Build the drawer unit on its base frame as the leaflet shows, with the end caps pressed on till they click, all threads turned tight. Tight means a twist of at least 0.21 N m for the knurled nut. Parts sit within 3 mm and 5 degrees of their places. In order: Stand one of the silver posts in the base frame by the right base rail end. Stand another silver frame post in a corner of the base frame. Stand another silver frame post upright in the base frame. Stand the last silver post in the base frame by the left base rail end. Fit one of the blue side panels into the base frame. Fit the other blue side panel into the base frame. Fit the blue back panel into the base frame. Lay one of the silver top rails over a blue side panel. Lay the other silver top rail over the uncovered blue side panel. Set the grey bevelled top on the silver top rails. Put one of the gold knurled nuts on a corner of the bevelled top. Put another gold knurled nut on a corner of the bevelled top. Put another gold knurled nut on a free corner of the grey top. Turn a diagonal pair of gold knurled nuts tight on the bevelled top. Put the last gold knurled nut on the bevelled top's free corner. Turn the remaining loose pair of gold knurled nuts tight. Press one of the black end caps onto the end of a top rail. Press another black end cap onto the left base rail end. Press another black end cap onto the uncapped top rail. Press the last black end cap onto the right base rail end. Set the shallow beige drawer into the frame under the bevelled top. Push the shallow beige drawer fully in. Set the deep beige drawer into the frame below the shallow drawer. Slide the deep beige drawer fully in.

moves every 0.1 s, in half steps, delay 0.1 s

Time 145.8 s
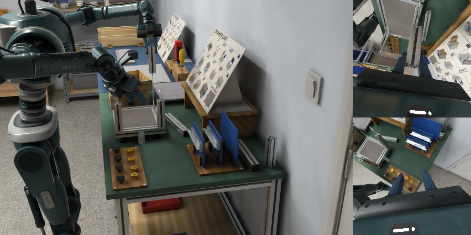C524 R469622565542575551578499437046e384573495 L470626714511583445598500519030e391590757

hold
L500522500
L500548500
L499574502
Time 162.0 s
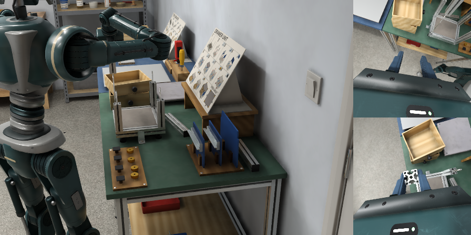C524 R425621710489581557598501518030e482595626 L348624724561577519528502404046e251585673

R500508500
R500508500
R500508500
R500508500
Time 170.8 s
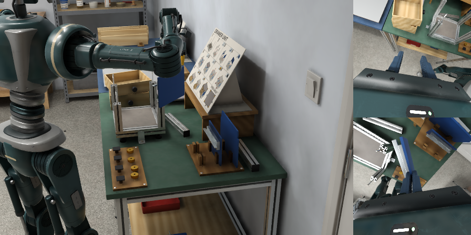C524 R492620630501600502578500438005e492587557 L348624724561577519528502404046e251584673

R410474568500560500500
R404488574500560500500
R400498576501560503500
R412514568502552501500
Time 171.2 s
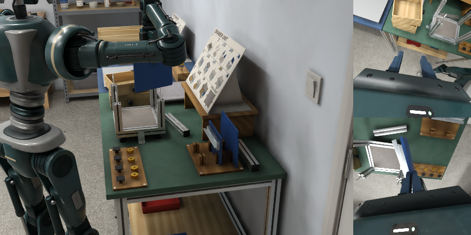C524 R473614644501600502546501411004e496584576 L348624724561577519528502404046e251584673

R437536548502538501500
R461556528502522501500
R485564509
R499562502500502500500
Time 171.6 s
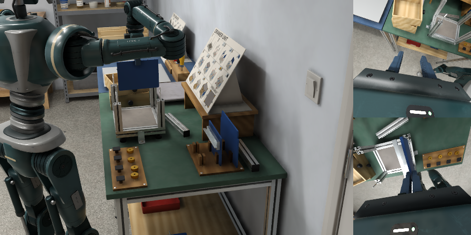C524 R459620655500600502520502402004e496585591 L348624724561577519528502404046e251584673

R503554499
R500536500
R500516500
R500502500
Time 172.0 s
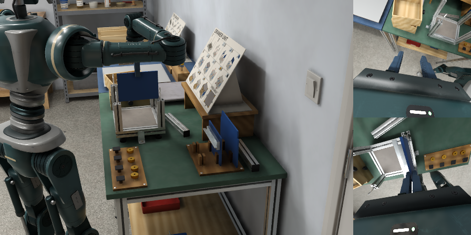C524 R459632655500600502519502402004e496589591 L348624724561577519528502404046e251584673

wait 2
R500500500
R500504500500502500500
R500508500
R500510500
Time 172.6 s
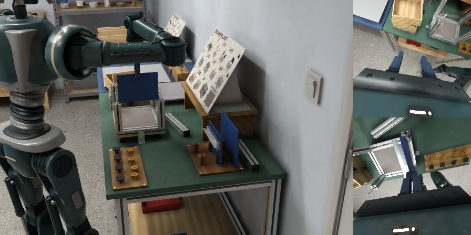C524 R459632656500600502518502402004e496590590 L348624724561577519528502404046e251584673

R500510500
R500510500
R500508500
hold
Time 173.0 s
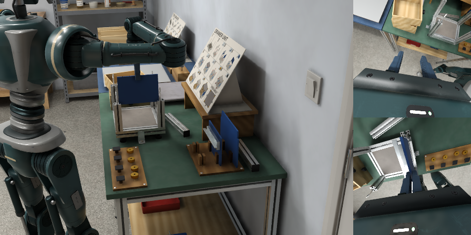C524 R459635656500600502518502402004e496591590 L348624724561577519528502404046e251584673

hold
hold
R500518500e499500497
R500540500e500508496 Le500500500
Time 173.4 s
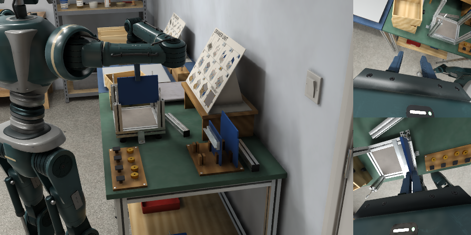C524 R459635656500600502518502402004e496591590 L348624724561577519528502404046e251584673

R500564500
R500576500
R500578500
R500576500
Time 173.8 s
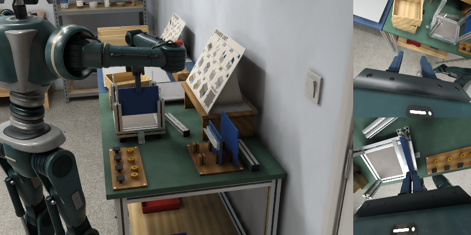C524 R459649656500600502518501402004e496595590 L348624724561577519528502404046e251584673

R500562500
R500544500
R498530499
R498520499
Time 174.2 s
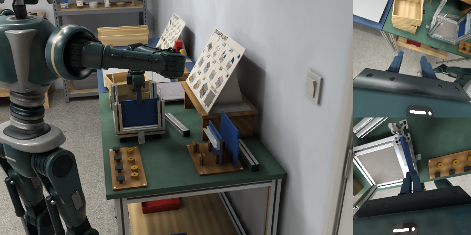C524 R459661656500600502518501402004e495601589 L348624724561577519528502404046e251584673

R500510500
hold
hold
R500500500500500500520
hold
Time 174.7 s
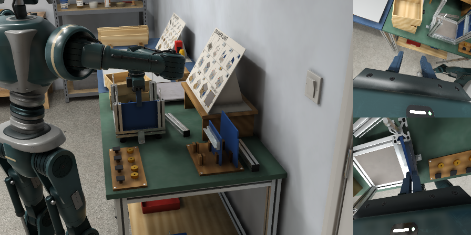C524 R459663656500600502518501402004e495602589 L348624724561577519528502404046e251584673

hold
hold
hold
hold
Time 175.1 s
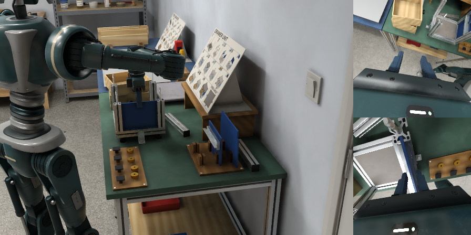C524 R459663656500600502518501402025e495602589 L348624724561577519528502404046e251584673

R500490500
R500470500
R518460490500510500500
R548462473500528500500e507472452
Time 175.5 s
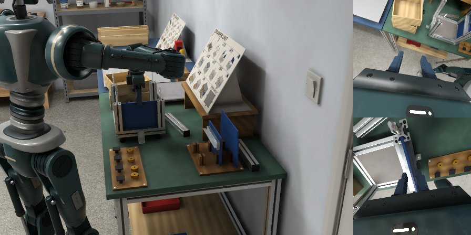C524 R459659656500600502517502401025e495601589 L348624724561577519528502404046e251584673

R577476456500546500500
R595490446502556501500
R606498441502560501500
R608500441500562500500
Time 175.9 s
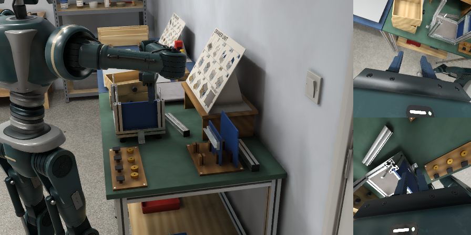C524 R476655646500600502484502401025e496596575 L348624724561577519528502404046e251584673

R608500441500564500500
R606500441500564500500
R607504440501562498500
R607508440501562498500
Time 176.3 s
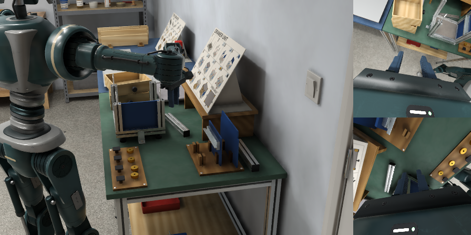C524 R498655634501600502442502419025e493594559 L348624724561577519528502404046e251584673

R608514441500564500500
R605520443500562500500
R601526445500560500500
R590528450501554498500
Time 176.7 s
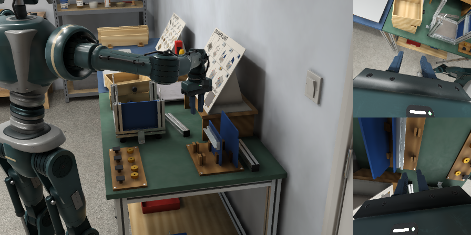C524 R521658621501600503412502452025e490592552 L348624724561577519528502404046e251584673

R572524460501544498500
R551518471498532499500
R530510483498520499500
R513504494
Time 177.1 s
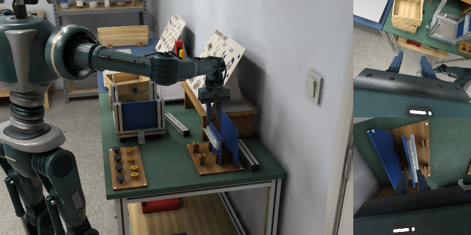C524 R535663613501600502402502480025e490593553 L348624724561577519528502404046e251584673

hold
hold
hold
R500514500
R500528500e502498504
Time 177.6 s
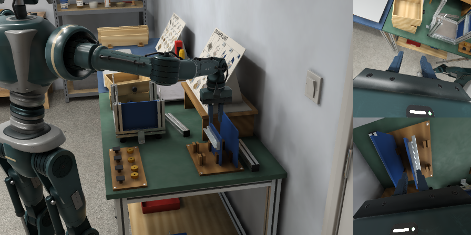C524 R535663613502600502402502482025e490594553 L348624724561577519528502404046e251584673

R498542499
R499544502
R500540500
R502528501
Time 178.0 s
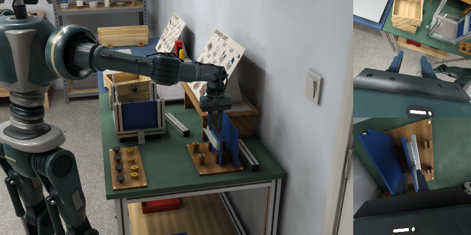C524 R535672613502600502402502482025e491594555 L348624724561577519528502404046e251584673

R500516500
hold
hold
hold
R500500500500500500476
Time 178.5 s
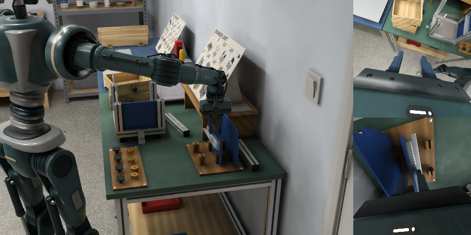C524 R535675613502600502402502482025e491595556 L348624724561577519528502404046e251584673

hold
hold
hold
hold
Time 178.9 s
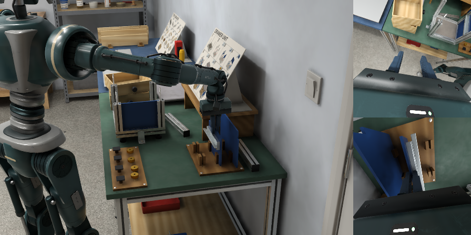C524 R535675613502600502402502482005e491595556 L348624724561577519528502404046e251584673

hold
R500488500
R500468500
R496444502500498500500
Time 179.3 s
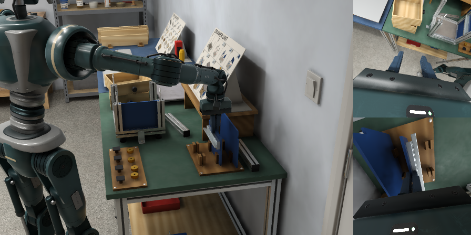C524 R535673613502600502402502482005e491595555 L348624724561577519528502404046e251584673

R490428505500496500500
R465426518500488500500
R432432537502474501500
R409438547499468502500
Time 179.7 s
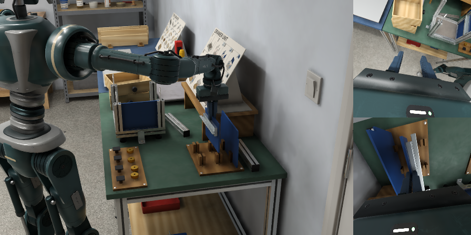C524 R530660616502600502403503476005e490592552 L348624724561577519528502404046e251584673

R400438553499464502500
R398438554500464500500
R397438555500462500500
R395438554499462502500
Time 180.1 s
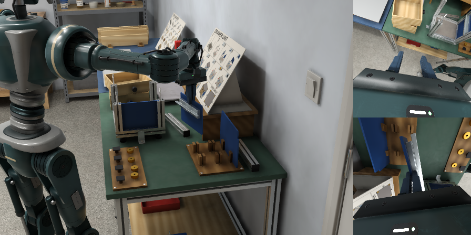C524 R510647626502600502412503452005e490591552 L348624724561577519528502404046e251584673

R397438555499462502500e517492544
R398438554499464502500e520488555
R398438554499464502500e519488567
R396438553499462502500e519490578
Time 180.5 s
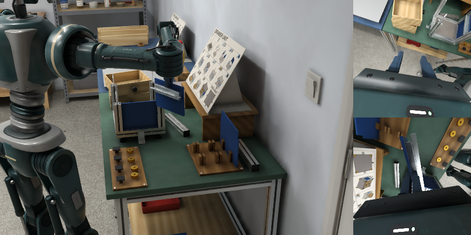C524 R488634637501600502428502430005e493590561 L348624724561577519528502404046e251584673

R398438554502462501500e512484586
R400440558502464501500e508480600
R401442563499462502500e501474614
R412450577499460502500e491460620
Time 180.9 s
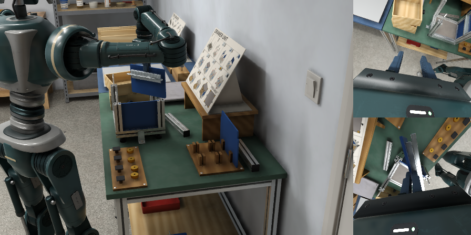C524 R467621649500600502449502414004e496586579 L348624724561577519528502404046e251584673

R427460593500458500500e479448619
R445472610502460501500e469448613
R464486621502462501500e461466610
R478496628502464501500e453482608
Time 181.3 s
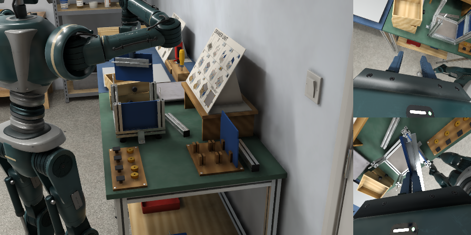C524 R453614669499600501477501403004e492577604 L348624724561577519528502404046e251584673

R484500630500462500500e447492603
R487500629500464500500
R486500631502464501500
R490514614503468499500
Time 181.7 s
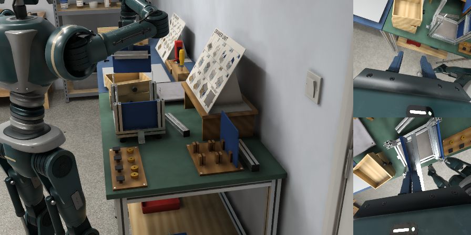C524 R449613696499600500503501400004e481574626 L348624724561577519528502404046e251585673

R493536586503476499500
R499556551503486499500
R503568521
R505566503
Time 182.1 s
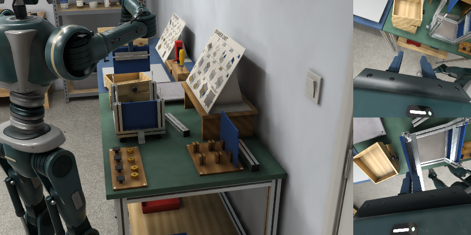C524 R447621712499600502519502402004e470577640 L348624724561577519528502404046e251584673

R503556499500500500500
R503538499
hold
hold
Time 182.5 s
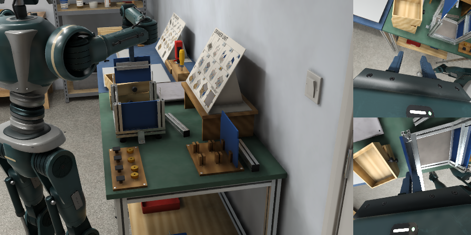C524 R447632712499600502519502402004e471584640 L348624724561577519528502404046e251585673

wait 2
R500500500
R500502500
R498506499499500502500
R497510501
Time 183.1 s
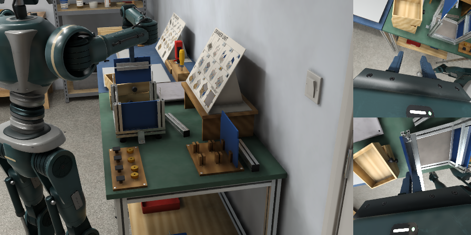C524 R448632712499600502519502402004e471584640 L348624724561577519528502404046e251584673

R499510502
R500510500e501496498
R500510500
R500508500
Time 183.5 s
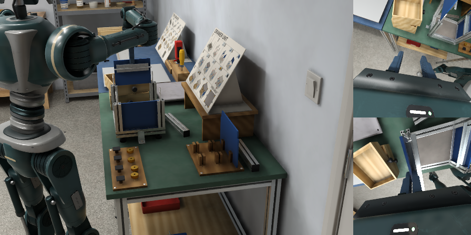C524 R447634712498600501519501402004e471585640 L348624724561577519528502404046e251584673

hold
hold
hold
R500518500
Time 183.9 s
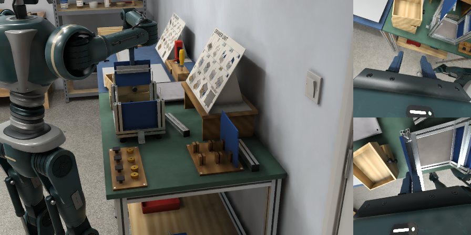C524 R447635712498600501519502402004e471585640 L348624724561577519528502404046e251584673

R500542500
R500566500
R500574500
R500578500
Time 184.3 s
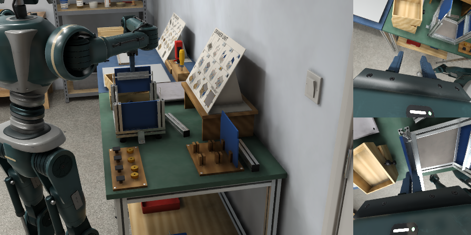C524 R448645712498600501519501402004e471589640 L348624724561577519528502404046e251584673

R500576500
R500562500
R500544500
R500528500
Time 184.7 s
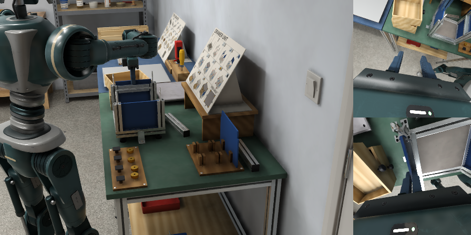C524 R448660712498600501518501402004e470597640 L348624724561577519528502404046e251584673

R499520497e498504503
R500510500
hold
R500500500
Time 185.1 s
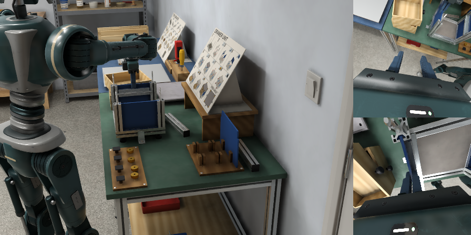C524 R448663712498600501518501402005e470599640 L348624724561577519528502404046e251584673

hold
R500500500500500500520
hold
hold
hold
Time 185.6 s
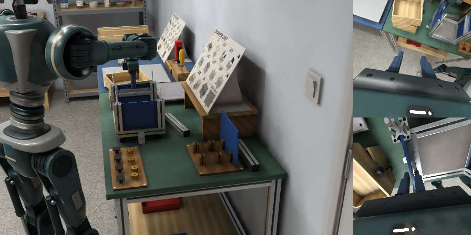C524 R448663712498600501518501402019e470599640 L348624724561577519528502404046e251584673

R500496500
R501478498
R506458494500498500500
R534458469500486500500
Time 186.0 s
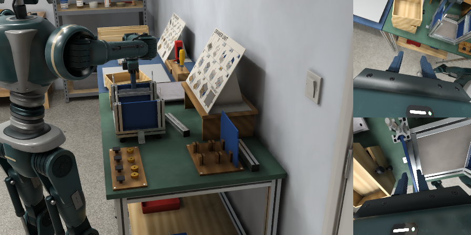C524 R448662712498600501518501402025e470598640 L348624724561577519528502404046e251584673

R563474441500472500500
R586490420500462500500e573488414
R594498410500458500500e570486407
R596502407500456500500
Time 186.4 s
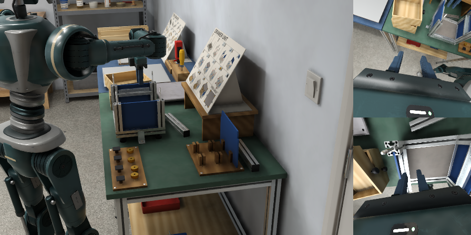C524 R459655702499600502535502406025e480595629 L348624724561577519528502404046e251584673

R596502407499456502500
R597500410499458502500
R597502410498458499500
R596502407498456499500
